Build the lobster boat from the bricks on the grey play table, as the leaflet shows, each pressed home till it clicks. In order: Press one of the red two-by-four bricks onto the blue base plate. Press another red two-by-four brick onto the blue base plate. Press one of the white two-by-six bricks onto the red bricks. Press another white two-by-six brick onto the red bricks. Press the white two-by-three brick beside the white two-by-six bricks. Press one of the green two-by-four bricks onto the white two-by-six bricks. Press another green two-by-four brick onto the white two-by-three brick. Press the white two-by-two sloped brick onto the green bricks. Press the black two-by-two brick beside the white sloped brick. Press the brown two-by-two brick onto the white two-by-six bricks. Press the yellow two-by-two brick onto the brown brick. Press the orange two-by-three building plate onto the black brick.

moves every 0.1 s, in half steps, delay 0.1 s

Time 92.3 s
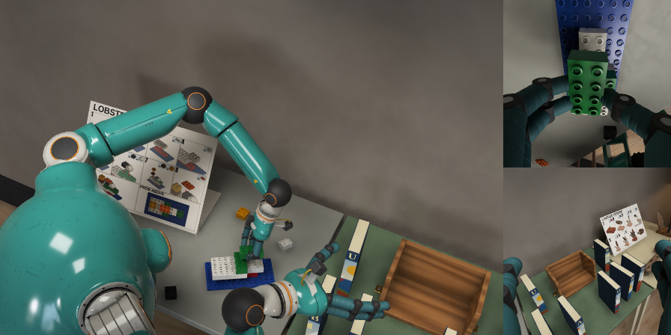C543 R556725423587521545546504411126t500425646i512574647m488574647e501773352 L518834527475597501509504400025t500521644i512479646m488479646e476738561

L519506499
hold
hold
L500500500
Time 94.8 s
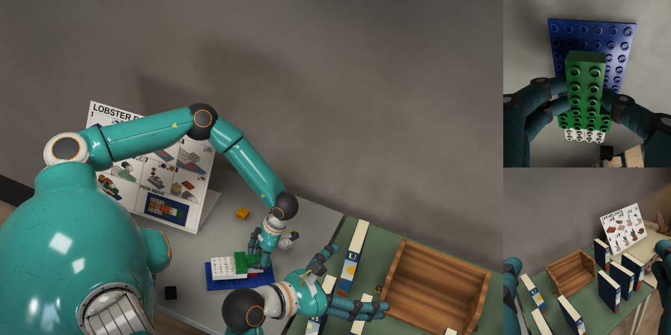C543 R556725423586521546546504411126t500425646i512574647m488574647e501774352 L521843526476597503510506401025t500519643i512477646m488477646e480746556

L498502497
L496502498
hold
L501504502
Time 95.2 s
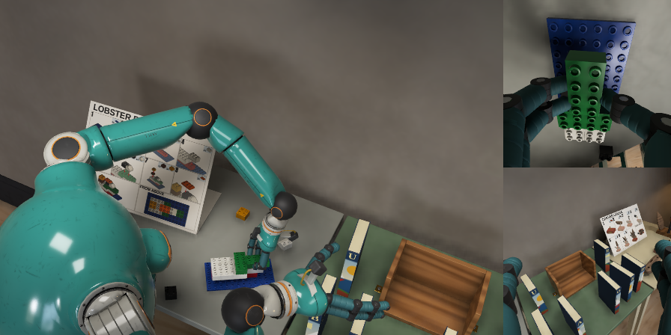C543 R556725423587521546546504411126t500425646i512574647m488574647e501773352 L520843526476597503510506401025t500519643i512477646m488477646e480746556

L503510501501500502500
L503516501503500501500
L502520499504500499500
L502526499506500501500
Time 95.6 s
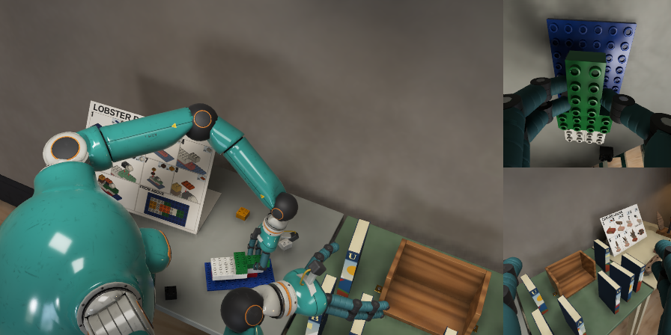C543 R556725423587521546546504411126t500425646i512574647m488574647e501773352 L521843526476597504510507401025t500519643i512477646m488477646e480746555

hold
L501520502
hold
hold
L498508501t500485494i500515496m500514496
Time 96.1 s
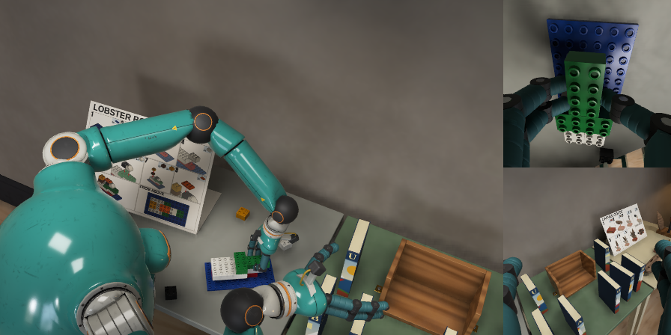C543 R556725423586521546546504411126t500425646i512574647m488574647e501773352 L521844526476597506510509401025t500519643i512477646m488477646e481747554

L498498501t500501500i500501500m500501500
L498498501t500501500i500499500m500499500
Lt500502500i500497500m500497500
Lt500502500i500497500m500497500
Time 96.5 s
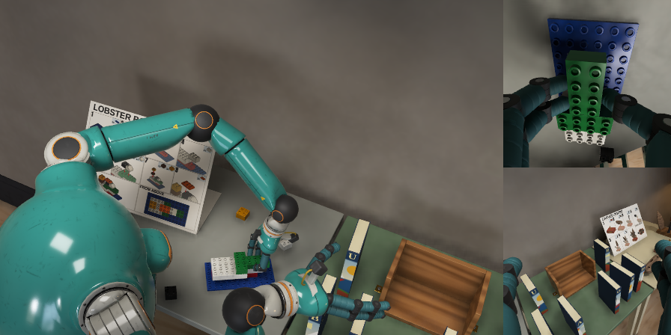C543 R556725423586521546546504411126t500425646i512574647m488574647e501773352 L521844526476597506510509401029t500522644i512475647m488475646e481746555

Lt500505501i500496500m500496500
Lt500507501
Lt500506501
L500500500t500504501
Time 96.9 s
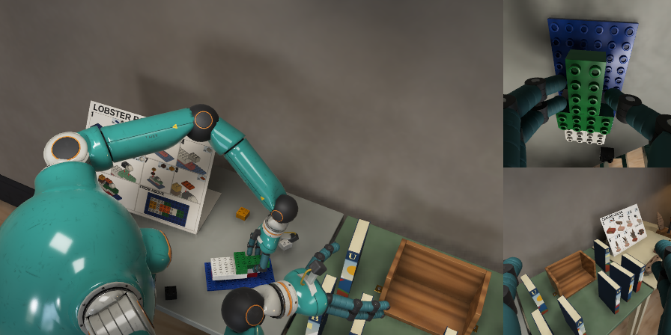C543 R556725423587521546546504411126t500425646i512574647m488574647e501773352 L520844526476597506510509401039t500527644i512472647m488471646e481746555

L500492500
L500482500501498497500t500505501i500496500m500496500
L500470500502494492500t500506500i500495500m500495500
L499464503503488483500
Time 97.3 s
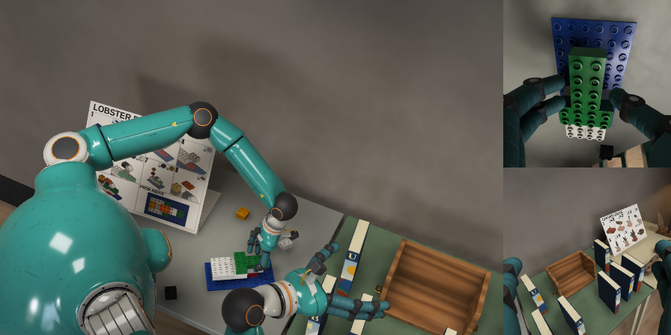C543 R556725423587521546546504411126t500425646i512574647m488574647e501773352 L521841526477597507512509401045t500532645i512469647m488469646e480744555

L503464508505478471500e477434520
L504468509503470462500e472426519
L506470513503466457500
L508476516500462457500
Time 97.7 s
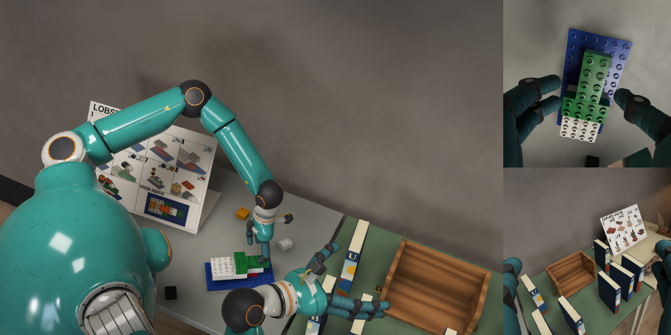C543 R556725423587521546546504411126t500425646i512574647m488574647e501773352 L522834528495600507527508404052t500535645i512467647m488466646e476731559

L513480520496460457500
L518482524491458461500e474472522
L523486528488454467500e478494532
L528492532486450476500
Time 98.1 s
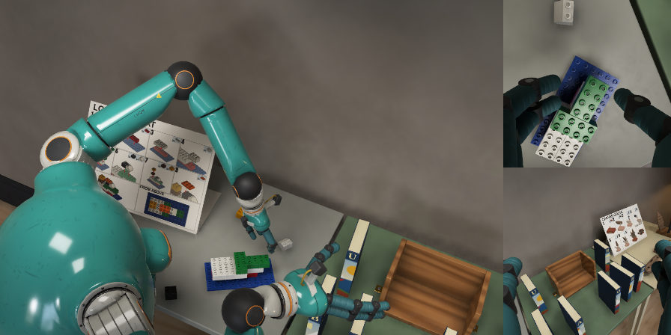C543 R556725423586521546546504411126t500425646i512574647m488574647e501773352 L526828532527596507557490418052t500535645i512466647m488466646e470720562

L532498537483446485500
L535500539482444491500
L535506539481444493500
L534512537479444494500
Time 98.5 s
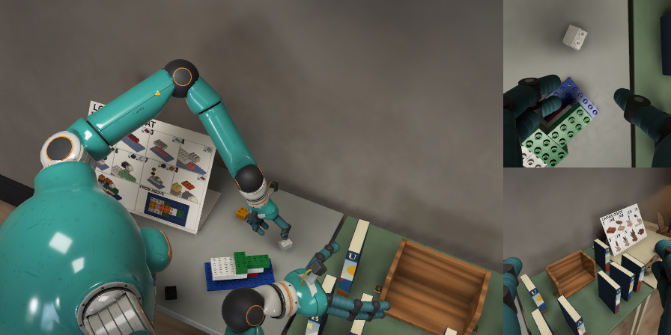C543 R556725423586521546546504411126t500425646i512574647m488574647e501773352 L533828540534594508582474449052t500535645i512466647m488466646e467722567

L533520536479446497500e507528507
L531524532481446501500e513532501
L528528527484446508500
L525532524487446516500
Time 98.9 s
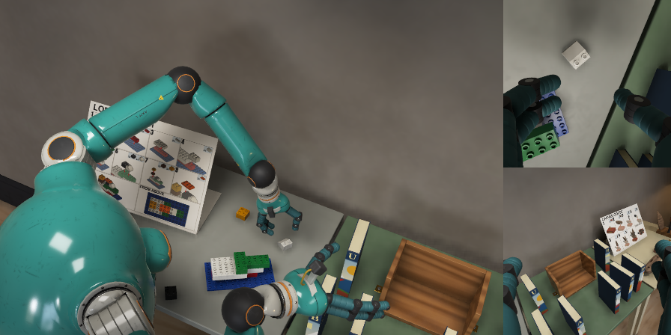C543 R556725423586521546546504411126t500425646i512574647m488574647e501773352 L540832548531595508595469491052t500535645i512466647m488466646e469729569

L523536521488448522500
L518538517492450527500
L515538512495452529500
L513536506499458527500
